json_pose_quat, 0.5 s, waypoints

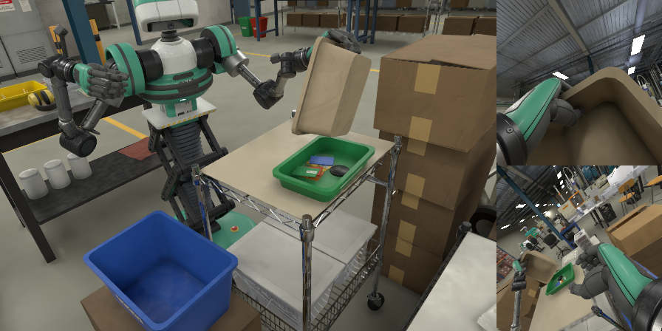R 378 -295 1257, 35 89 -28, 93 -36 3, 41, tips 15 19 124, 21 75 126, 4 75 125, -12 77 122, -27 79 109. L 738 209 1273, 97 7 -22, -18 -36 -92, 0, tips 14 -40 123, 22 -53 125, 2 -53 124, -13 -52 122, -28 -53 109. Camera 1346 -524 1493, -73 46 -51, 57 82 -9
{"right": {"position": [0.378, -0.295, 1.257], "rotation": [0.331, -0.654, -0.461, -0.501], "gripper": 0.041, "thumb": [0.015, 0.019, 0.124], "index": [0.021, 0.075, 0.126], "middle": [0.004, 0.075, 0.125], "ring": [-0.012, 0.077, 0.122], "little": [-0.027, 0.079, 0.109]}, "left": {"position": [0.738, 0.209, 1.273], "rotation": [0.377, -0.655, 0.424, -0.500], "gripper": 0.000, "thumb": [0.014, -0.040, 0.123], "index": [0.022, -0.053, 0.125], "middle": [0.002, -0.053, 0.124], "ring": [-0.013, -0.052, 0.122], "little": [-0.028, -0.053, 0.109]}}

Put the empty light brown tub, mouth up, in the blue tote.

{"right": {"position": [0.444, -0.239, 1.238], "rotation": [0.316, -0.713, -0.398, -0.483], "gripper": 0.044, "thumb": [0.015, 0.017, 0.124], "index": [0.021, 0.076, 0.126], "middle": [0.004, 0.076, 0.125]}, "left": {"position": [0.764, 0.190, 1.230], "rotation": [0.170, -0.778, 0.376, -0.474], "thumb": [0.017, -0.072, 0.105], "index": [0.020, -0.034, 0.115], "middle": [0.005, -0.043, 0.118], "ring": [-0.012, -0.047, 0.120]}}
